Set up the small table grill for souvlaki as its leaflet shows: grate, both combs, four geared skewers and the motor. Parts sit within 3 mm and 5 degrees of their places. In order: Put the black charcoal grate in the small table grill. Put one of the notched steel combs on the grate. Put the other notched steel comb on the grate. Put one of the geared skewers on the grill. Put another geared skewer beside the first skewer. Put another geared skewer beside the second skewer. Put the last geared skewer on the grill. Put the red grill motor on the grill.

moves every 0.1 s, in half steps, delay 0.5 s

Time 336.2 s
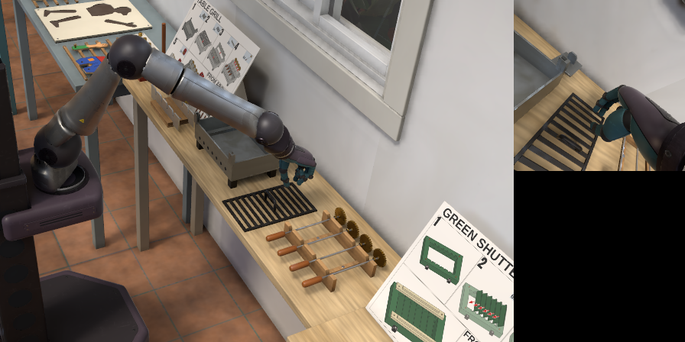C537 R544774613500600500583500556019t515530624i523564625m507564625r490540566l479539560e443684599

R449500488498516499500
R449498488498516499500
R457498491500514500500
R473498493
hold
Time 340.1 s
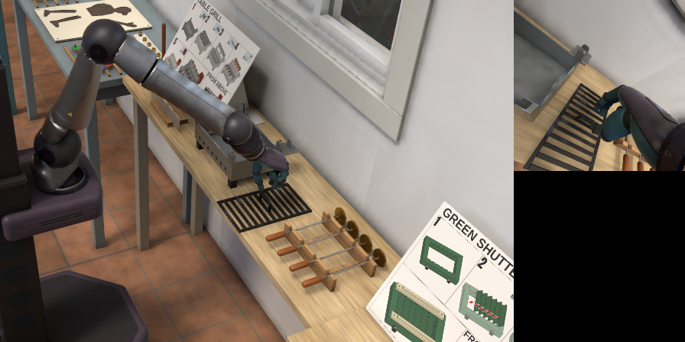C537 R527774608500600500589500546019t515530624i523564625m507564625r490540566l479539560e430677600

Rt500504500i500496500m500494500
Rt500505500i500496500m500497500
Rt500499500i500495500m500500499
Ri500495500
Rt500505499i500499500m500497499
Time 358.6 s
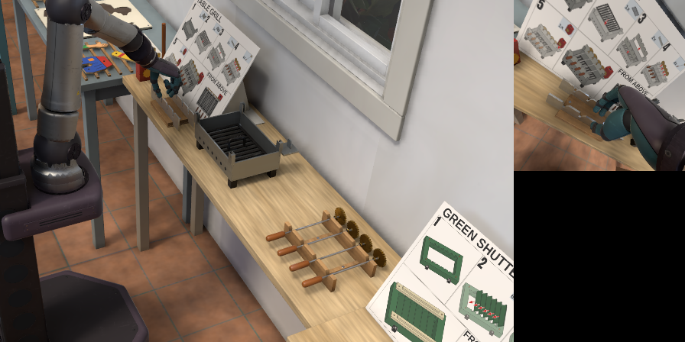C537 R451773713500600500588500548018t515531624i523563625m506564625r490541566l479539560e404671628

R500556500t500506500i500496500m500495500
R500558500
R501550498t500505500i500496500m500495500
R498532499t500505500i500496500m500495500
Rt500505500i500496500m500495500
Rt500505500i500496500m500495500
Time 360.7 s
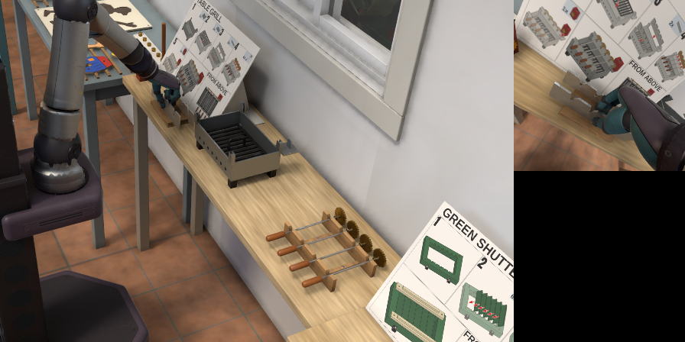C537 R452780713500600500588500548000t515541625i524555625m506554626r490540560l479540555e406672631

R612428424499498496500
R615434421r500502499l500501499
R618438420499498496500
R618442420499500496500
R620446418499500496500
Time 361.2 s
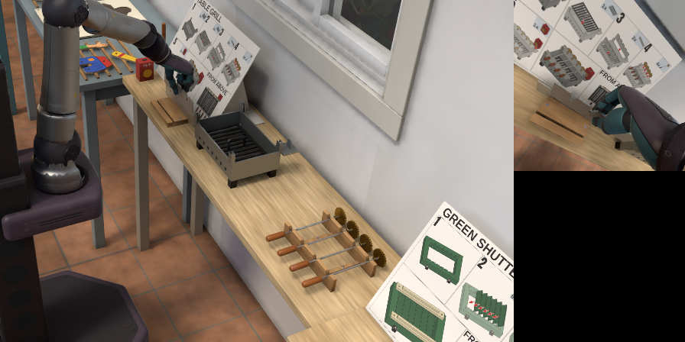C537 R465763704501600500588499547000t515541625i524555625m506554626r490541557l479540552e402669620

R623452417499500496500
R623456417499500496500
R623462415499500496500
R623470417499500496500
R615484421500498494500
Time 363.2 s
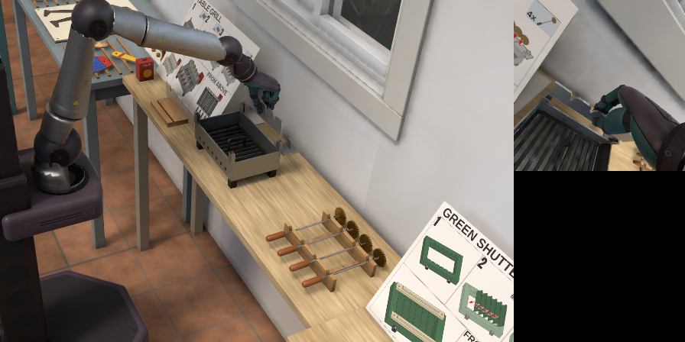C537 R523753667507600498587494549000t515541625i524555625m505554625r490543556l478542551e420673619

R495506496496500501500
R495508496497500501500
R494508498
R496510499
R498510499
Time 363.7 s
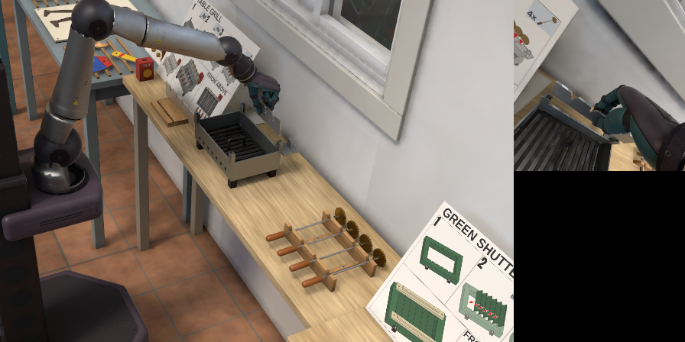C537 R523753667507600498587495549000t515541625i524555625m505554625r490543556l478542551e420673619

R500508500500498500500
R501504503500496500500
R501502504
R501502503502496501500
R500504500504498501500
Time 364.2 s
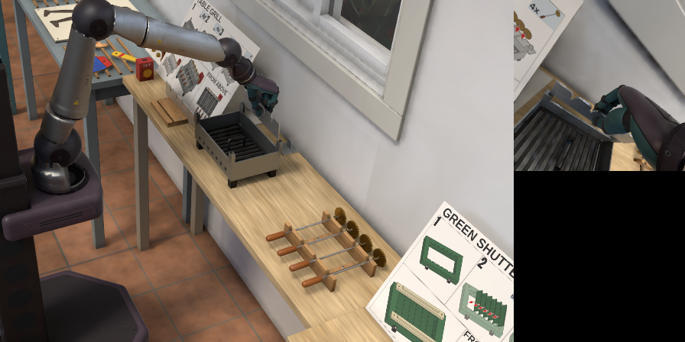C537 R522755666506600496587496549000t515541625i524555625m505554625r490543556l478542551e420673620

R501508496
R499510496505500504500
R499514496505500504500
R498496499500500500500
R498496499
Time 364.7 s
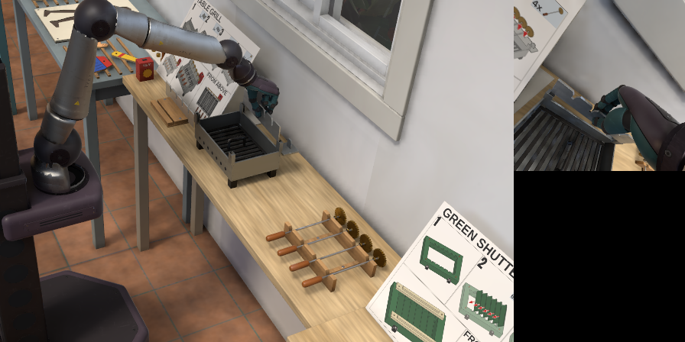C537 R522756667506600497586496550000t515541625i524555625m505554625r490543556l478542551e421673620

hold
hold
hold
hold
R499490497
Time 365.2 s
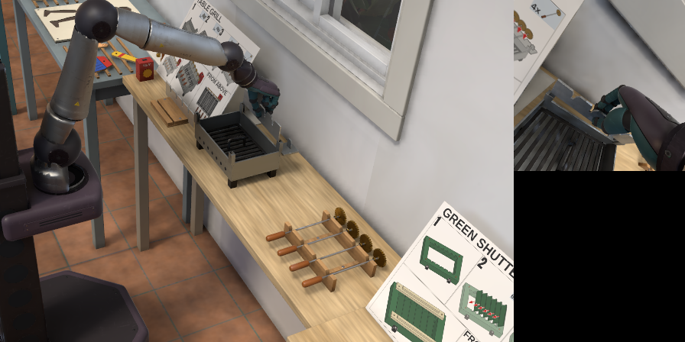C537 R522756667505600499586496551000t515540625i524555625m505554625r490543556l478542551e422673619

R499484497499500497500
R499478497497498497500
R499478497494494494500t501517493i498491496
R499482497494492494500
R499486497494494494500
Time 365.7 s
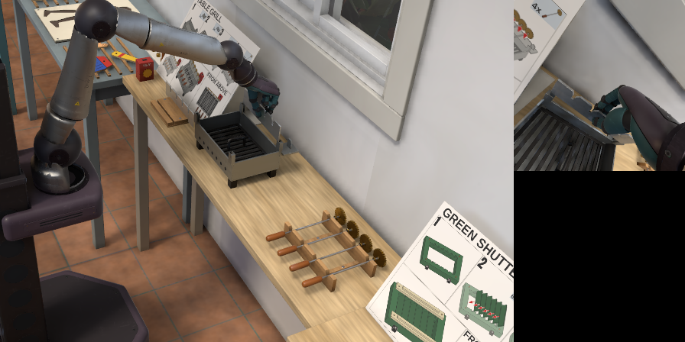C537 R523756667506600498586496551000t515540625i524555625m505554625r490543556l478542551e422673619

R499490497495496494500
hold
hold
hold
hold
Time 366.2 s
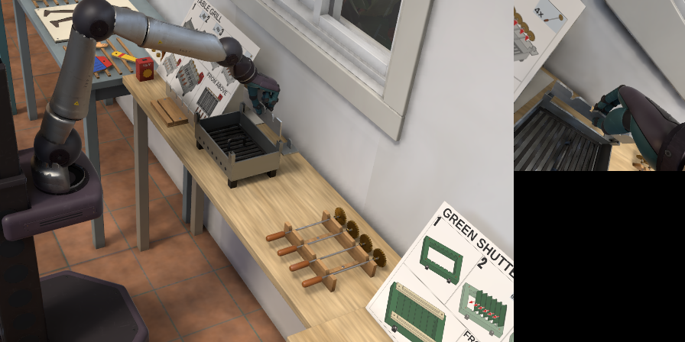C537 R523753667508600496585495553000t515540625i524554625m505553625r490543556l478542551e420673619

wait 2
R500498500
R500502500501500504500
R502506501500500506500
R502508501500500508500
R500508500500500506500
R500508500
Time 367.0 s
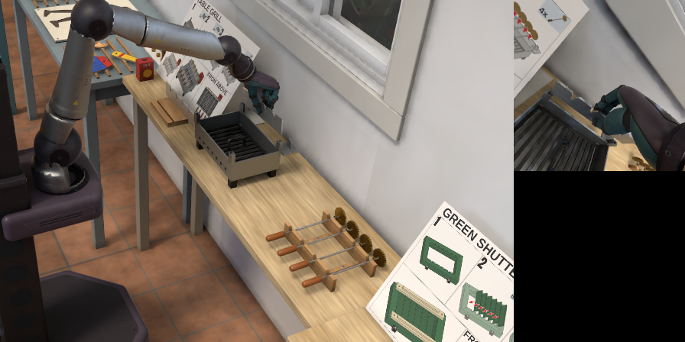C537 R523753667510599494584495554000t515540625i524554625m505553625r490543556l478542551e420673619

R499510497
R499510497
R498508499t500518493i498492497
R496504501
R496502501
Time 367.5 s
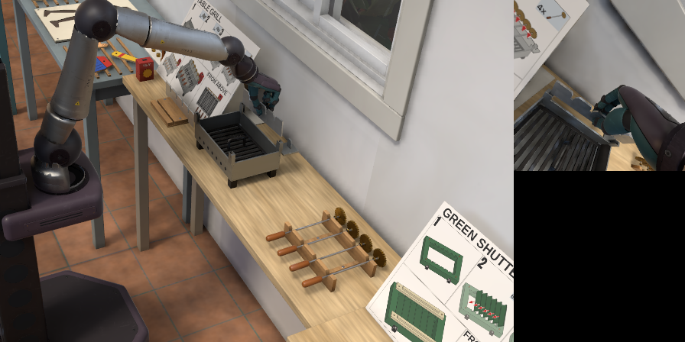C537 R523754667506600494584498554000t515540625i524554625m505553625r490543556l478542551e422673619

R496502501502502501500
R499502497504502501500
R499504497506500502500
R499506496505500504500
R499508496505500504500
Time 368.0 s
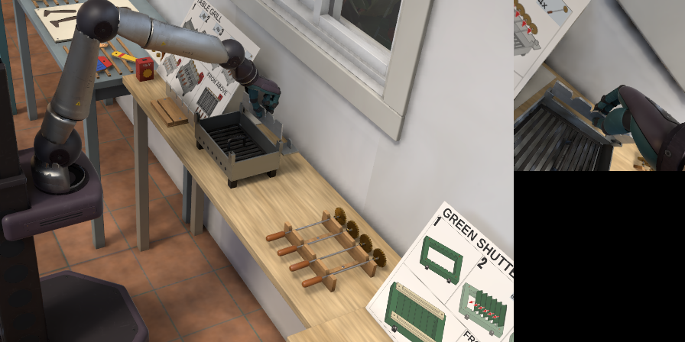C537 R523756667506600494584498554000t515540625i523554625m505553625r490543556l478542551e422674620

R499512496505500504500
R499512496
R499514497
R499514497
R499514497
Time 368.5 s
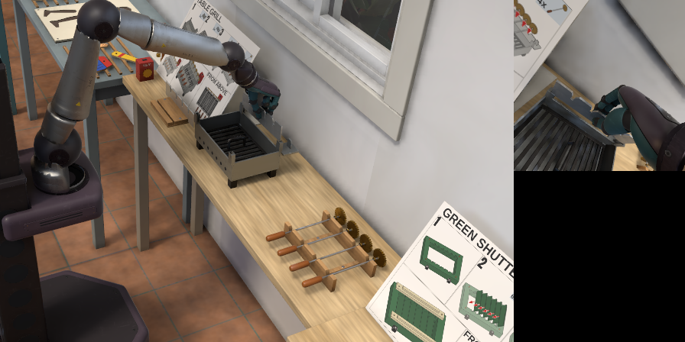C537 R523758667504600497584498554000t515540625i523554625m505553625r490543556l478542551e423674619

R499512497
R499512497
R499512497
hold
hold
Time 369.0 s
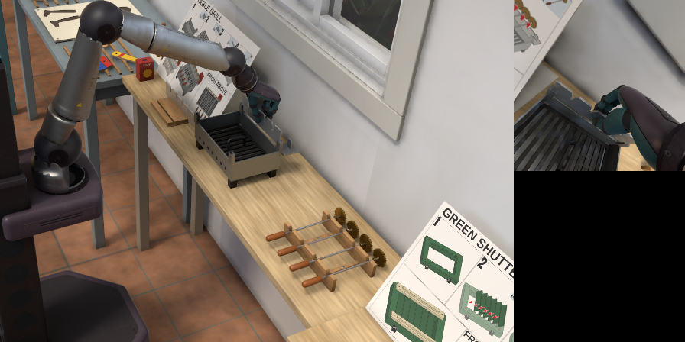C537 R523761667503600499584498554000t515540625i523554625m505553625r490543556l478542551e424674618

hold
R501502498t500513495i498493497m500493496
R501500498t500505499i499498499m500497499
Rt500499500i500501500m500501500
R499500497t500497500i501504500m500503500
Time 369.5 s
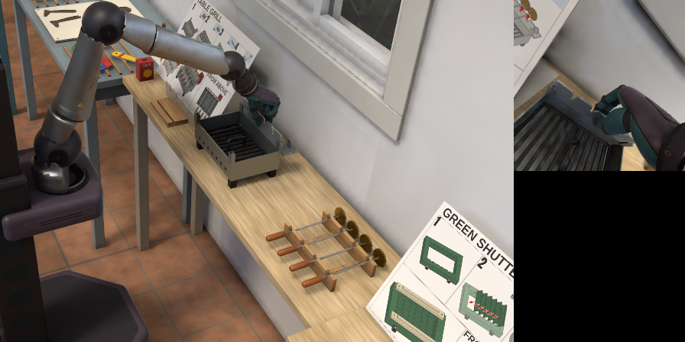C537 R523763667503600499584498554000t515540625i523554625m505553625r490543556l478542551e426675619

Rt500496499i501505500m500505500
Rt500492499i500507500m500508500r500499502l500499504
Rt500494499i500503500m501505500r500498506l500499503
Rt500497500r500499504l501498505
R498496499l500500503
R498486499r500500502l500500503
R498472499l500500502
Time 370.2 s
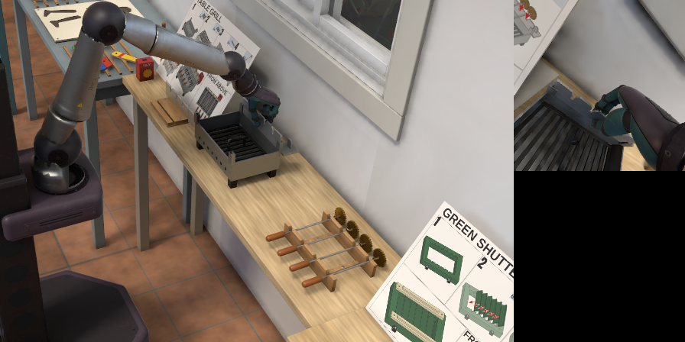C537 R523763667503600499584498554007t515536624i524559625m505558625r490543556l478542551e426675619

R499450497t500501500i500501501r500500502
R497434501t500499500i500502501m501502500r500500502l500500501
R486432510r500500502l501500501
R469442524i500501500r500500502
R441462547502502501500
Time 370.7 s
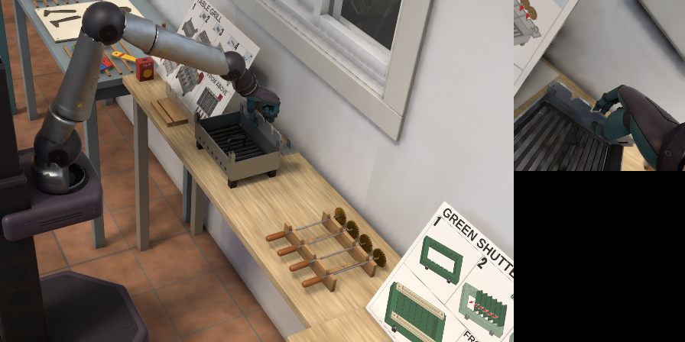C537 R523763667503600499584498554015t515531624i524561625m506561625r490541562l478540557e425674619

R418482568r500499501l500499501
R401502582501504503500r500499501
R392514590
R391524592499504502500
R389530593501504503500
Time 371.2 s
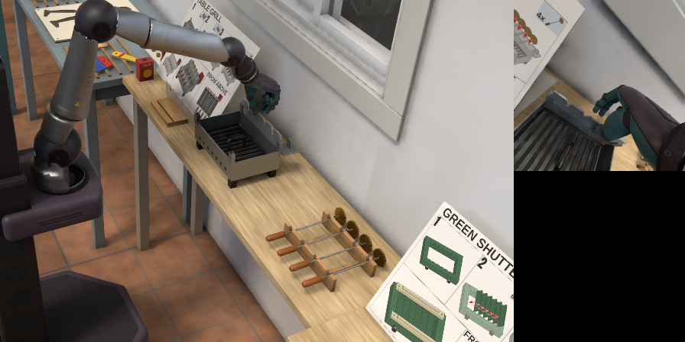C537 R521752669504600499584498554018t515530624i524563626m507563625r490541565l479540559e419672618

R390536591
R389538593502504501500
R390542591502504501500
R392546590501504503500
R392550590501504503500
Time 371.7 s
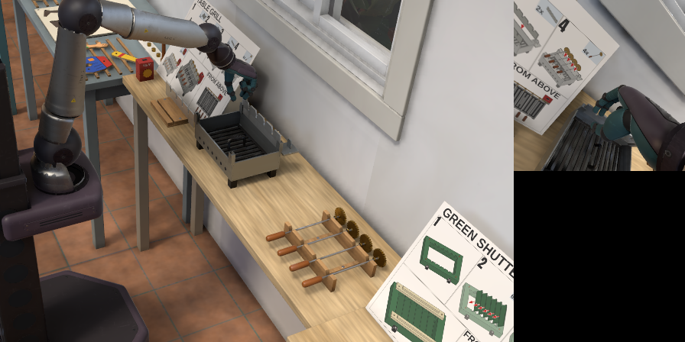C537 R502753685502600499586498552018t515530624i524563626m507563625r490540566l478539559e410671621

R395552586
R401552582
R410552572502502501500
R430542556
R450532539502502501500
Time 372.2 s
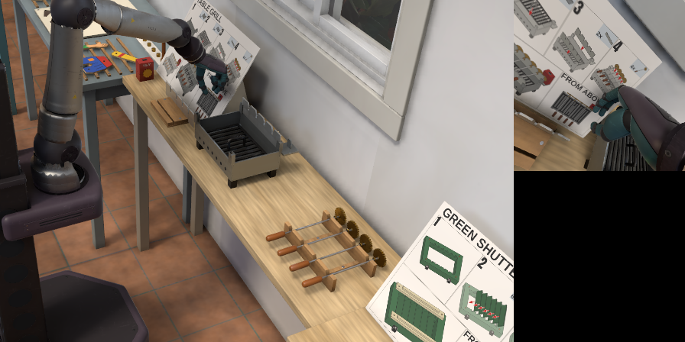C537 R482761703501600500587499549018t515530624i524563626m507563625r490540566l478539559e407671626

R470518522
hold
hold
hold
hold
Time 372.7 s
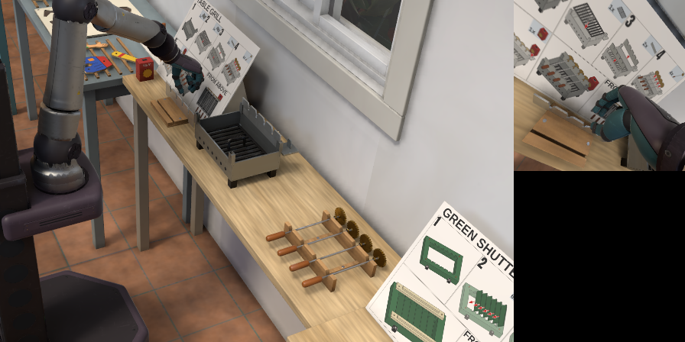C537 R465771717501600500588499548018t515530624i524563626m507563625r490540566l479539559e406673635

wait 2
R501510498
R501524498499500502500
R499544497
R499556496t500505500i500494500m500495500
R499556496
R499548497t500505500i500494500m500495500
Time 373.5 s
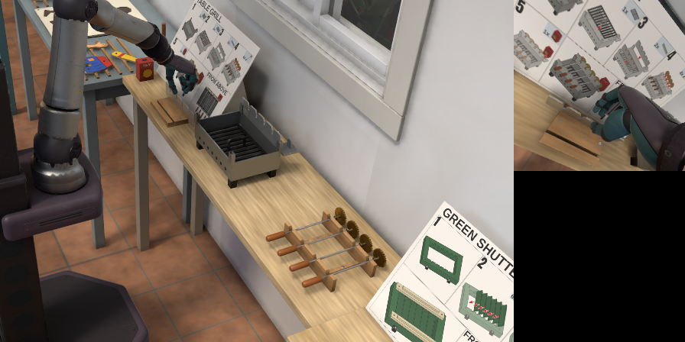C537 R462773719501600500588499548018t515530624i524563626m507563625r490540566l479539559e406673637

R499532497t500504500i500494500m500495500
Rt500504500i500494500m500495500
Rt500504500i500494499m500495500
Rt501500500i500497499
Rt501507497i499496498m499498498r500500499
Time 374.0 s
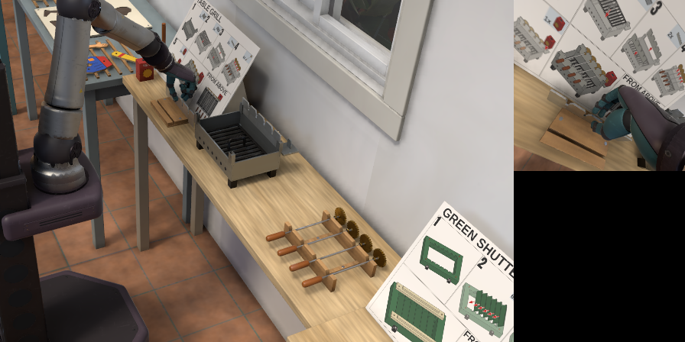C537 R462781719500600500588500548009t515535624i524558626m507559625r490540566l479539559e407675642

Rt502514494i498493497m499496497r500500497l501500498
Rt502519493i497492497m499495497
Rt502517494i497491497r500500497l501501497
R499496497t502516494m500494497r500500497
R501486498i498490496r500500497l501500497
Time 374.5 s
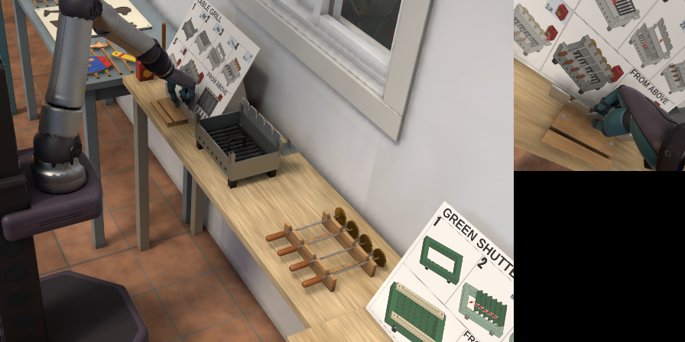C537 R462784719500600500588500548002t515536625i524553626m507553625r490540566l479539559e407676644

R501472498r500500497l500500498
R502442494
R504416487r500501497l500500498
R514396462
R524390436499500497500
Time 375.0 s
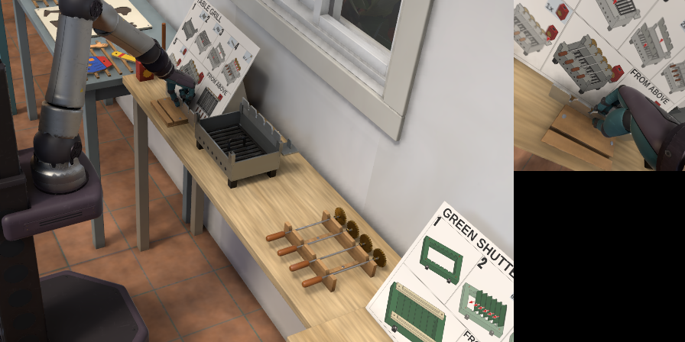C537 R462784719500600500588500548000t515539624i523553626m506554625r490540561l479540556e407676643

R535398410t502515494m499493496r499501499l500501499
R541412391
R547430378499500497500
R551442371499500496500r500501499l500501499
R553454366
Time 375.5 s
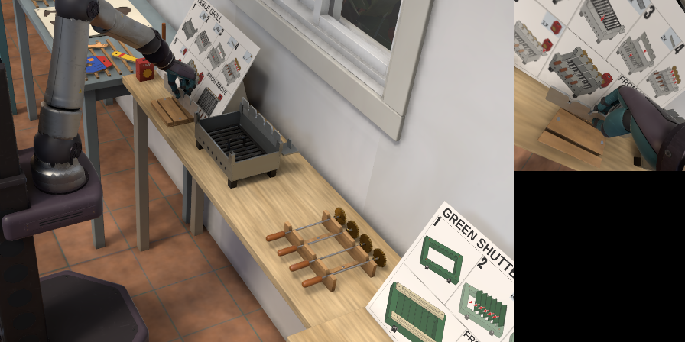C537 R463772717500600500588500548000t515539624i524552626m507554625r490541558l479539553e405672633

R553462364497498495500
R555470360
R553476359497498495500
R555480360
R555486360499500496500
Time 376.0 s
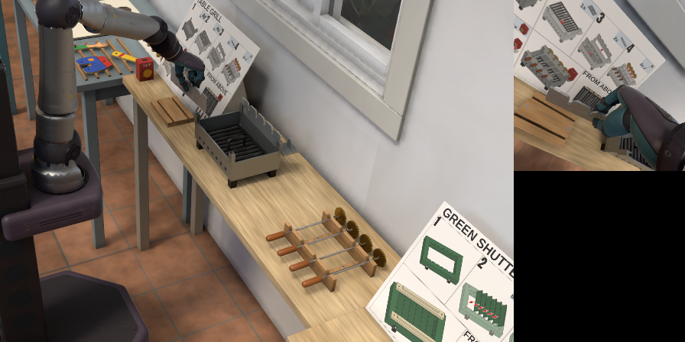C537 R472758696502600499588498548000t515539624i524552626m507554625r490542556l478541552e398669616

R552492368499500496500
R547496378497500495500
R536498405
R526500431
R515500459
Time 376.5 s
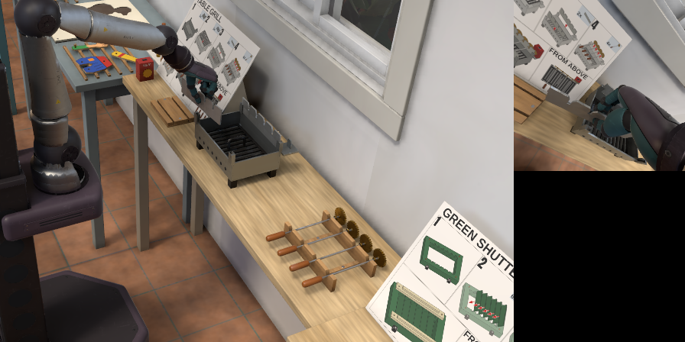C537 R482753670504600498587497548000t515539624i524552626m507554625r490542556l478541551e390669607

hold
hold
hold
hold
hold
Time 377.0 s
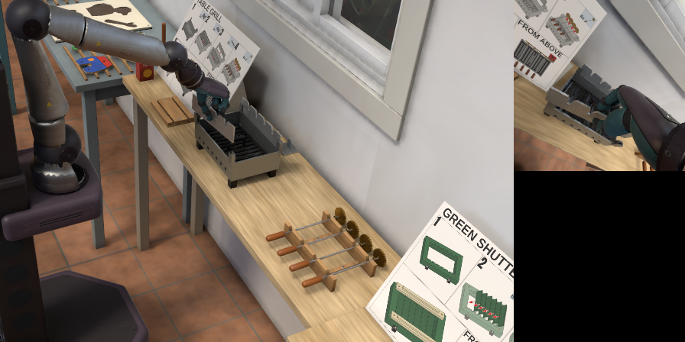C537 R490752651507600498587495548000t515539624i524552626m507554625r490542556l478541551e388669606

hold
R498498499501500498500
R498498499503502499500
R499498497503506497500
R501498498503508497500
R501500498504510495500
R498500499504510495500
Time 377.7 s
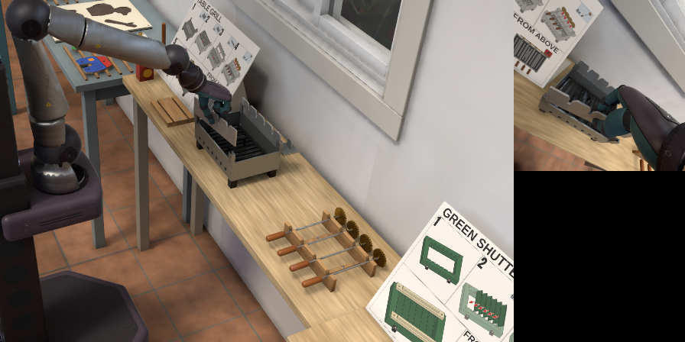C537 R491753649507600497587495548000t515539624i524552626m507554625r490542556l478541551e388669606

R498500499504508495500
R499500497503506497500
R499500497503504499500
R501498498
hold
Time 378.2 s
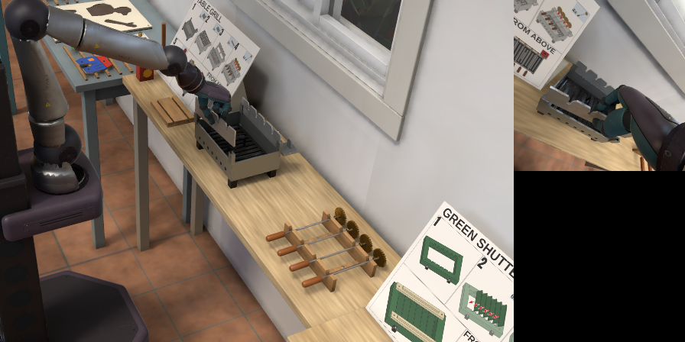C537 R491753649509600499589492544000t515539624i524552626m507554625r490542556l478541551e387669605

hold
hold
R498500499
R500502500
R500506500
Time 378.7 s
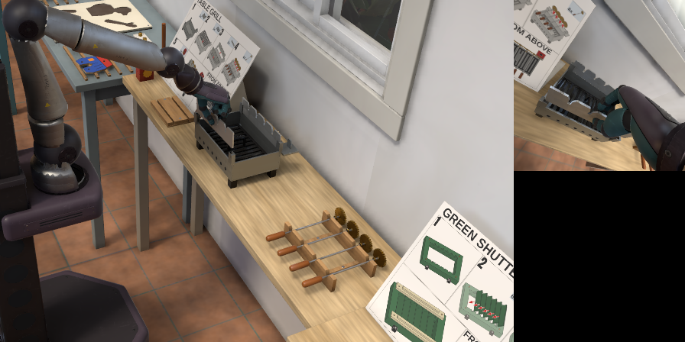C537 R491753649510599500591491541000t515539624i524552626m507554625r490542556l478541551e386669605

R500508500
R501510498
R499512497
R498510499
R497506501
R497502501
R497502501502502501500
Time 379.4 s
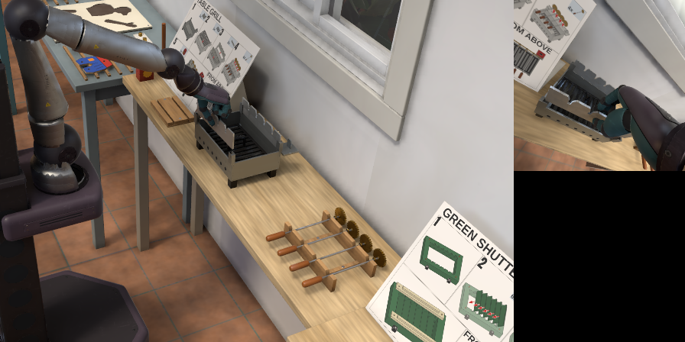C537 R491755649510599500591491541000t515539624i524552626m507554625r490542556l478541551e387669606

R499504497504502501500
R499504497506500502500
R501506496505500504500
R501508496505500504500
R501512496
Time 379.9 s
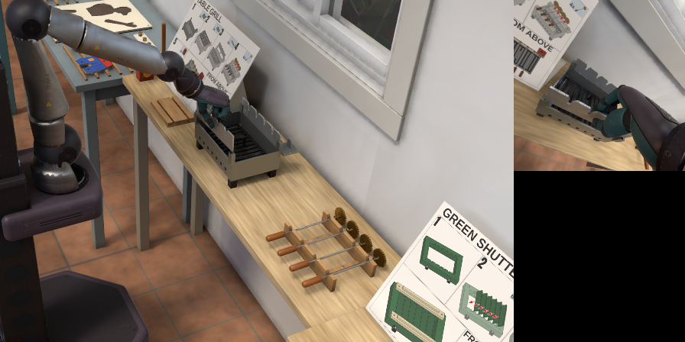C537 R491756649510599500591491541000t515539624i524552626m507554625r490542556l478541551e388669606

R501512496
R499514496502500501500
R499514496
R499514497
R499514497
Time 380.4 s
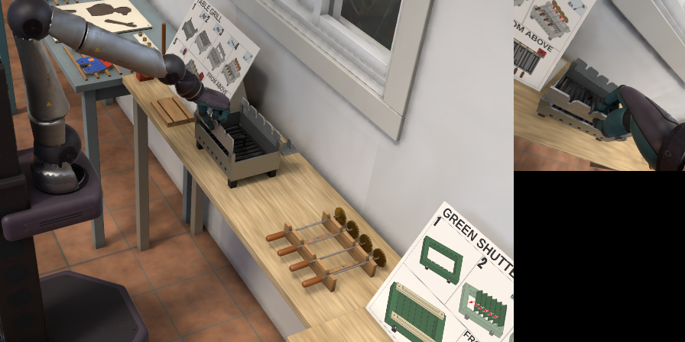C537 R491758649508600503591491541000t514539624i524552626m507554625r490542556l478541551e389669607

R499514497
R499514497
Rt503515494m499492496r500501500
hold
hold
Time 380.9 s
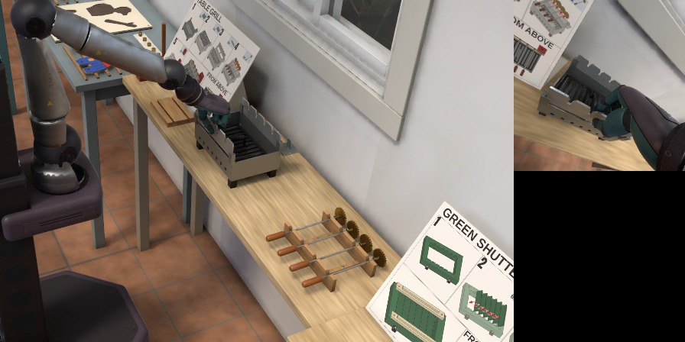C537 R491761649508600504591491540000t514539624i524552626m507554625r490542556l478541551e390669608

hold
R500502500t503515495i498492497m499496498
Rt502508498i499500500
Rt501489503i499520504m498487484r500500501
Rt499466503i495539502m499484465r500500503l500500501
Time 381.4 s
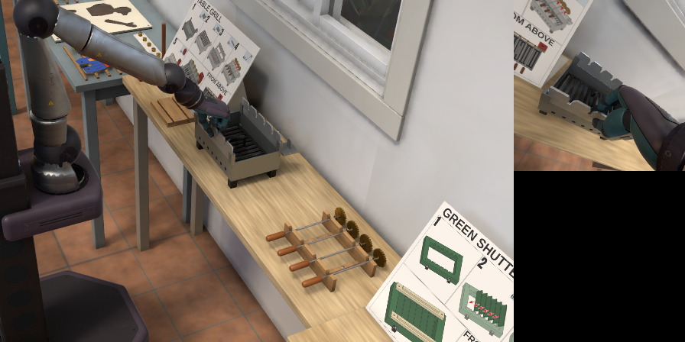C537 R491763649508600504591491540000t515539624i524552626m507554625r490543556l478541551e391669609

Rt499460501i494544498m499489457r500499504l501499503
Rt501464497i495527496m500493461r500499505l500499504
Rt501477496i495518495
Rm501498488
R499500497r500500502l500500502
hold
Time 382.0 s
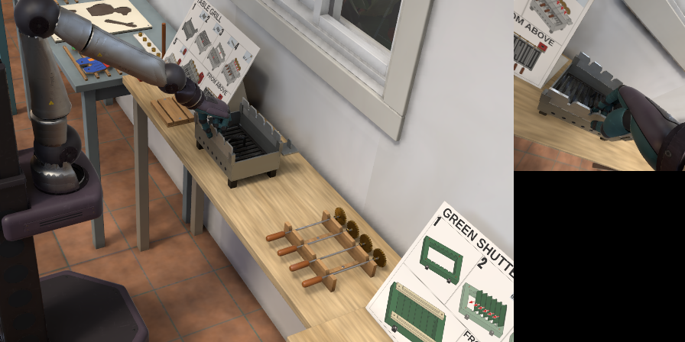C537 R492764649508600504591491541033t514518627i521581629m505550609r490543558l478541552e392669609

R501498496t500509502i500492501r500498504l501499504
R507490490502506501500t500516501i500488501
R519480479502514501500t500515498i500490500r500499502
R540464458501526503500t500511494i500495498
R562452438503540503500t500510488i500493489
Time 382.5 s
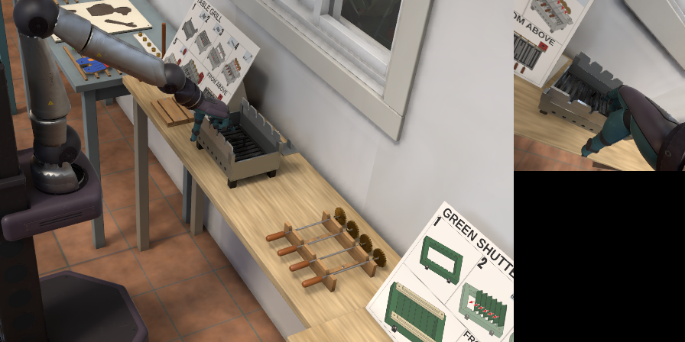C537 R491764649508600504591491540070t515488623i515603625m506544574r490542563l478540556e391669609

R581446416503554505500t501510485i501489482
R594448402505564506500t501511488i501490484
R603460392505570506500t501512494i501491492
R609476386505572504500t501509498i501490499
R610494384505574504500t501511499i501488500
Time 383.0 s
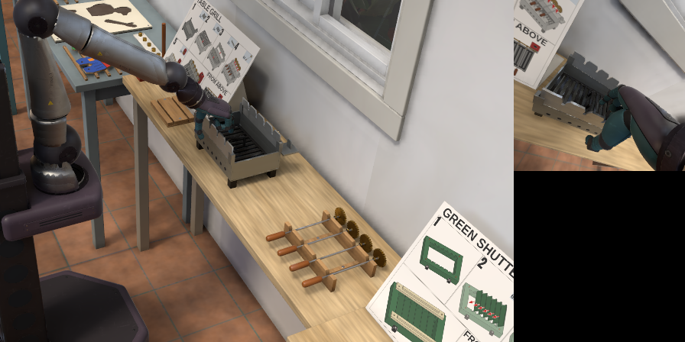C537 R494760645508600504594492533044t515507620i515589625m506543574r490540566l479539560e392669609

R610508384506574502500t501507500i501495500
R609524386506572502500i501495500
R607538387504572499500t500499500i500499500e628540572
R604552390504570499500t499495499i500496499r500500499l500500499e635554570
R601562393504570499500t500501500i500498500l501500500e641566565
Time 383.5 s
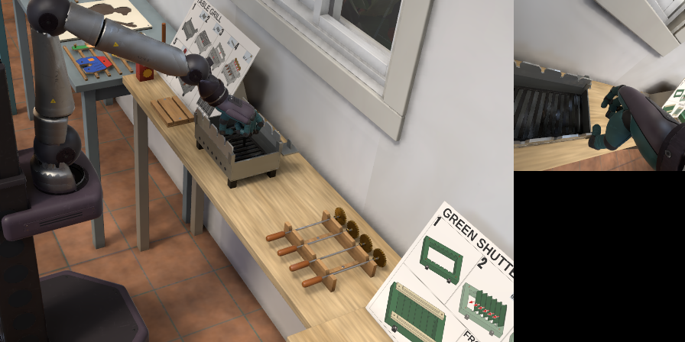C537 R512753627505600505600495492018t517524607i517570608m506543574r490540566l479539560e402669616

R598570397504566499500t500501499i500497499e643578551
R594574400505564497500t501506498i501495498m500500497r500500498l500500498
R588578406505560497500t500500499i500498499m500501500r500501500l499500500
R579574416505554497500t500503499i500496499m500500499r500501499l500500499
R560562435505542497500t500500501i500503501m500500502r500500501l500500501
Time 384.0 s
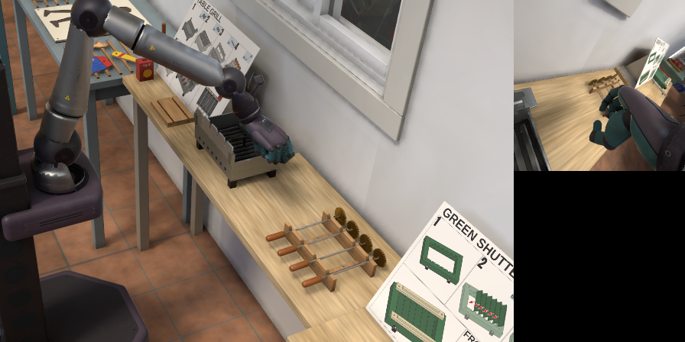C537 R531757608506600506587498451011t517528606i518564608m506543574r490540566l479539560e421674626

R542544452503530499500
R524526472501518498500t500499501
Rt500499501
hold
hold
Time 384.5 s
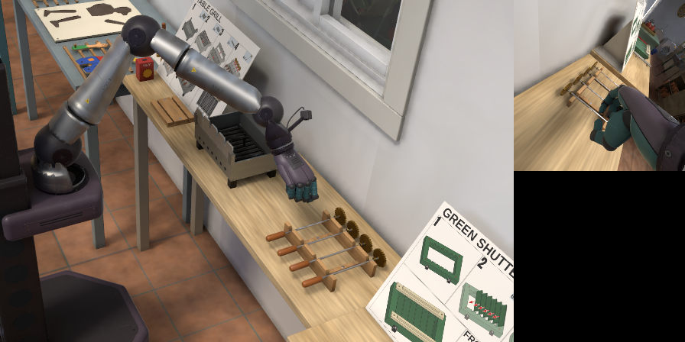C537 R551772588509599507557500418005t517532605i518559606m506543573r490541565l479539559e451693633

hold
hold
hold
hold
hold
